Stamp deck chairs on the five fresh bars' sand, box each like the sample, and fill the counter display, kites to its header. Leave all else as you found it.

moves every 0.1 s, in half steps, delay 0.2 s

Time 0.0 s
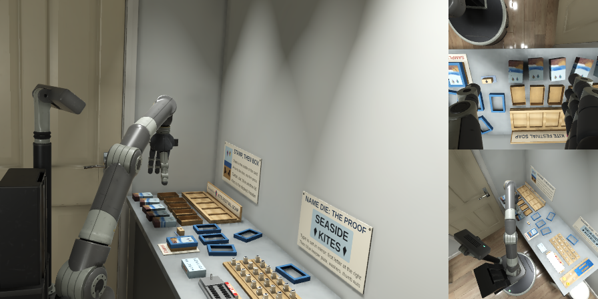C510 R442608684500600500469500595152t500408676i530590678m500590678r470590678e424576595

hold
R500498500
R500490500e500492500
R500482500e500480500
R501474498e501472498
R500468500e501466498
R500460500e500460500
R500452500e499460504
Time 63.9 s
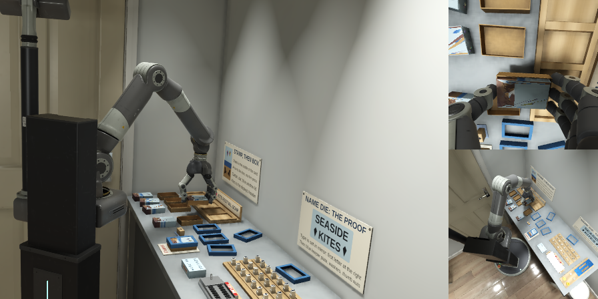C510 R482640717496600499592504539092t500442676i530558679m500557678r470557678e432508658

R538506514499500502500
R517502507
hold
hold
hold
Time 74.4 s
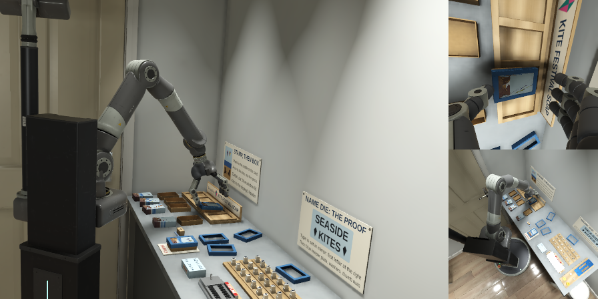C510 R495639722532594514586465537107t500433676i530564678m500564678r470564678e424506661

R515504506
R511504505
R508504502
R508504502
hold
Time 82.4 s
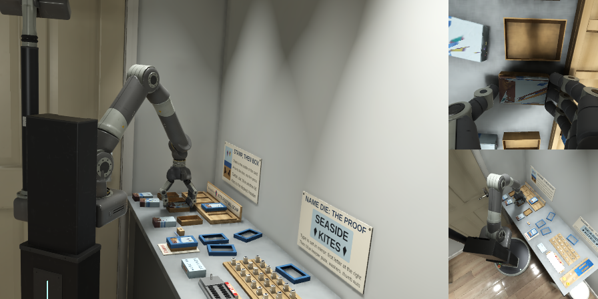C510 R457651730502600501592498538092t500442676i530556678m500557678r470556678e423511669

hold
hold
R502508501
R504516499498502499500t500507500i500496500m500496500r500496500
R504516499i500489500m500488500r500488500
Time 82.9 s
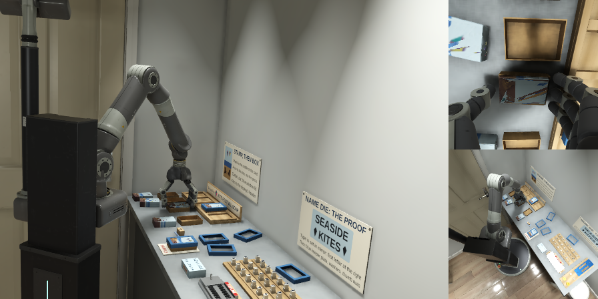C510 R457652730501600501592498538103t500436676i530562678m500562678r470562678e423511669

R502508501i500489500m500489500r500489500
Rt500497500i500495500m500495500r500495500
Rt500501500i500501500m500501500r500501500
Rt500505500i500501500m500501500r500501500
Rt500509500i500501500r500499500
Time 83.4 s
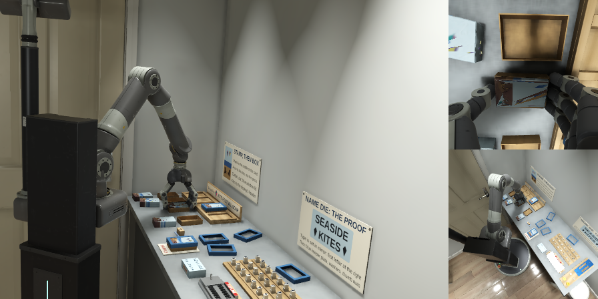C510 R458654730502600500593498537094t500438676i530555678m500555678r470555678e424512671

Rt500507500i500499500m500498500
Rt500508500i500496500m500494500r500495500
Rt500507500i500495500
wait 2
R500486500
R504470501
R515446506499500502500
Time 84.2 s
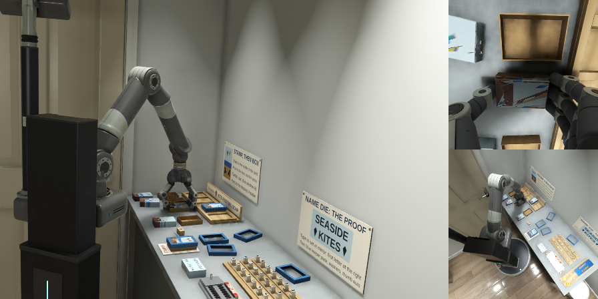C510 R458654730502600500593498537092t500440676i530555678m500555678r470555678e424512671

R534432513499500504500
R566442526498498506500
R592466535496498507500e554536515
R600492537496498507500
R591508533496498507500
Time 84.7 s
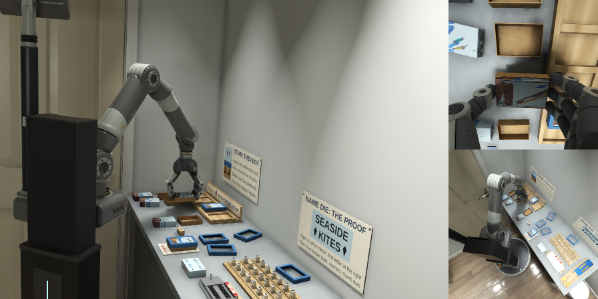C510 R466641733499600500593500538091t500440676i530555678m500555678r470555678e425510668

R562510523498498506500
R538508514
R517502507
hold
hold
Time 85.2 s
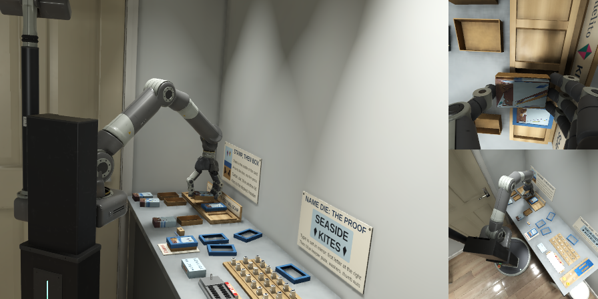C510 R486641741493600497592508539091t500440676i530555678m500555678r470555678e439524674

R497506497
R497514497
R497518497
R498518499
R500516500
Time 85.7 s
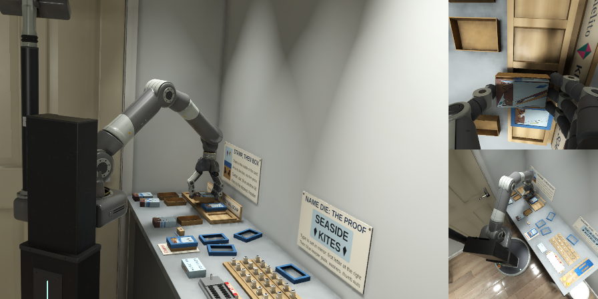C510 R486643741494600497592507539091t500440676i530555678m500555678r470555678e439524674

R500514500
R500514500
R500516500t500506500i500497500m500497500r500497500
R500512500t500502500i500499500m500499500r500499500
Rt500499500i500501500m500501500r500501500
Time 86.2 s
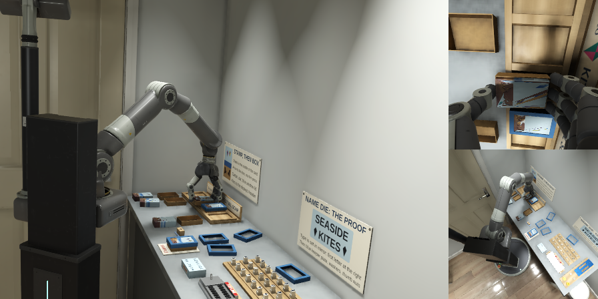C510 R486648740494600497592507539091t500440676i530555678m500555678r470555678e440526676

Rt500498500i500503500m500502500r500503500
R500504500t500497500i500504500m500504500r500504500
Rt500496500i500505500m500505500r500506500
Ri500507500m500505500r500507500
Rt500499500i500507500r500508500
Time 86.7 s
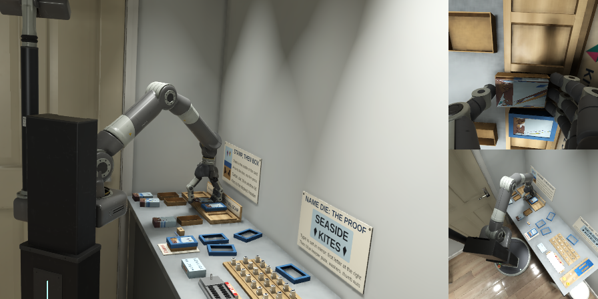C510 R486649741494600498592506539096t500438676i530557678m500557678r470556678e440526676

Ri500506500r500507500
R500502500r500506500
R500492500i500503500
R500478500
R501462498i500499500r500499500
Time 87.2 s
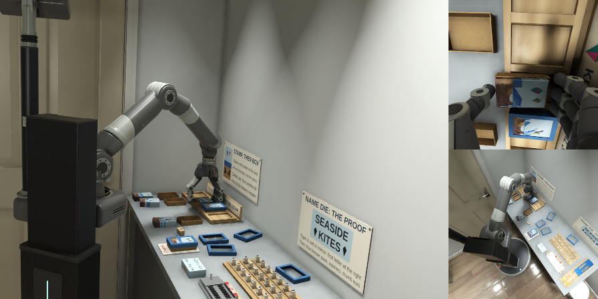C510 R486649741495600498592506539102t500436676i530563678m500561678r470563678e440526676

R501454496t500497500i500501500m500504500r500499500
R503464482
R506480462t500497500i500501500m500503500
R512488433500502500500
R516492409501502498500
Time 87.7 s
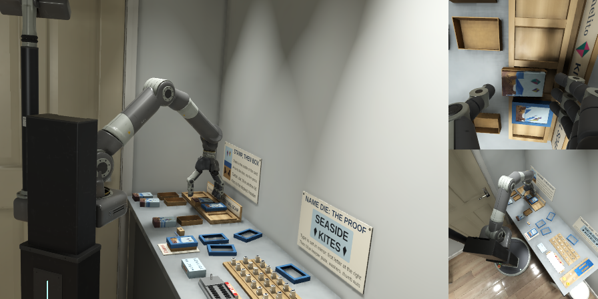C510 R486640739494600498592506539107t500434676i530565678m500564678r470565678e438522673

R519496391501500498500
R519498383501500498500
R520500381501500498500
R520502379501500496500
R522504380
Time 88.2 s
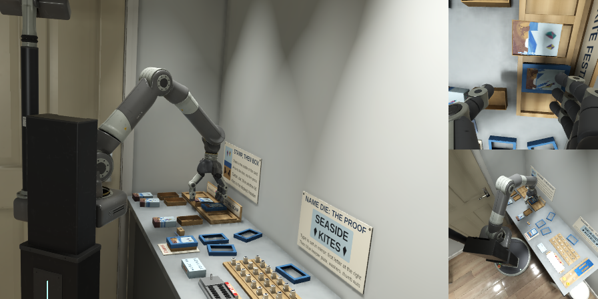C510 R491638713496600499592504539109t500433676i530565678m500565678r470565678e436511659

R522506380499502498500
R522508380499502498500
R520512381501500498500e504486447
R520514381501500498500e508490448
R521516383501502498500
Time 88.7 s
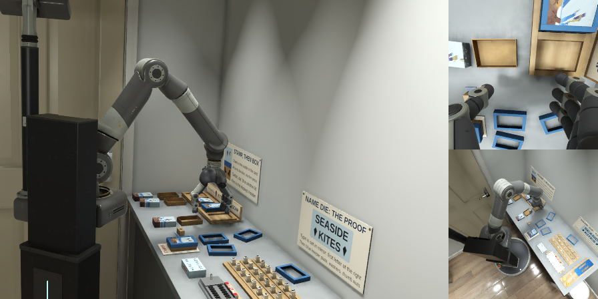C510 R497640680499600500592501538109t500433676i530565678m500565678r470565678e435504644

R517518399499502498500
R512520416499500498500
R510516440
R507510465
R504504486
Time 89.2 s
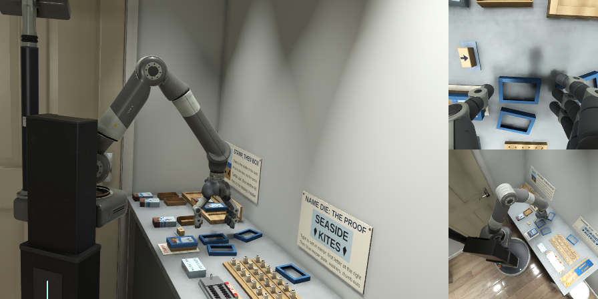C510 R502645651501600501593499538109t500433676i530565678m500565678r470565678e437502632

hold
R500500500501500498500
hold
hold
R497504503500502500500
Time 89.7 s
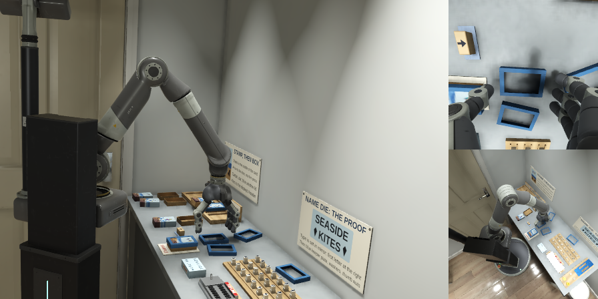C510 R503646646502600501593498538109t500433676i530565678m500565678r470565678e438502630

R497508503
R498510501
R498512499
R500516500
R500518500
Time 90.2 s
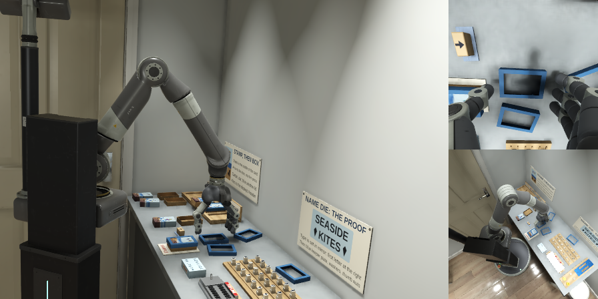C510 R502647646502600501593498537109t500433676i530565678m500565678r470565678e439503631

R500520500
R500520500
R500520500
R500518500t500505500i500496500m500497500r500496500
R500514500t500512500i500488500m500489500r500488500
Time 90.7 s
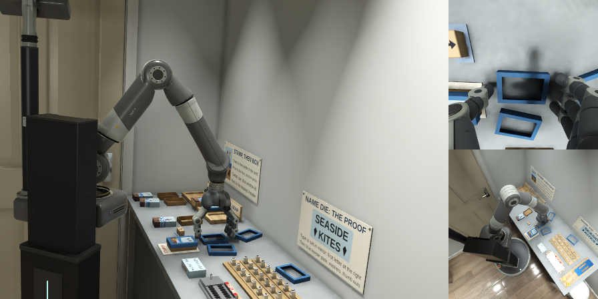C510 R502653646502600501593498537109t500433676i530565678m500565678r470565678e442505632

R499508502t500511500m500489500
Rt500502500i500501500m500501500r500500501
R500502500500500500500t500504500i500502500m500503500r500502500
R500502500t500505500i500501500m500502500r500501500
Rt500506500i500497500m500498500r500497500
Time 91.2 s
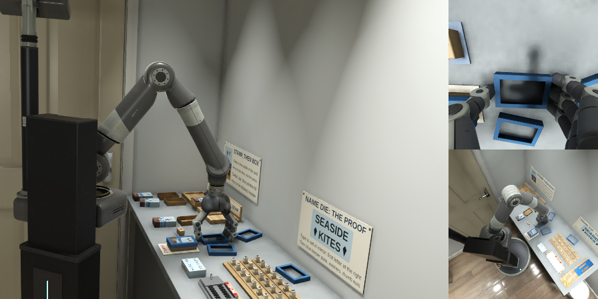C510 R502655646501600500593499537098t500437676i530558678m500558678r470558678e444507632

Rt500506500i500496500m500496500r500495500
hold
Rt500506500
Rt500507500i500496500
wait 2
R499488502
R499474504
R497452518
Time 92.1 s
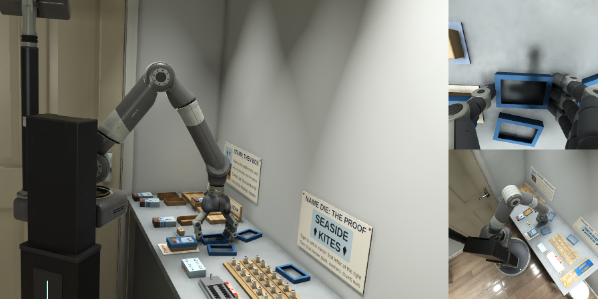C510 R502656646501600500593499537097t500439676i530559678m500559678r470559678e444507632

R494438538499500502500
R490438570
R484448597499500504500
R481462611
R481476615497500503500
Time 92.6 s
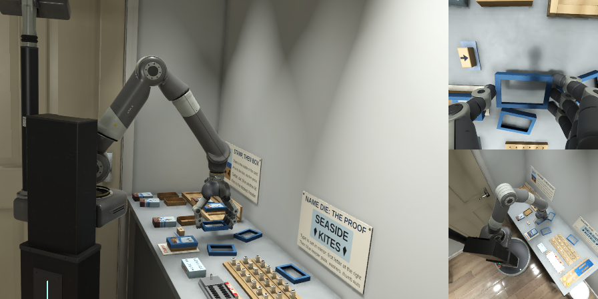C510 R501643655501600501593499537097t500439676i530559678m500559678r470559678e435502634

R481486617497498505500
R482492620
R480498619501500504500e515524545
R479502618501500504500e518528548
R480504619499498504500
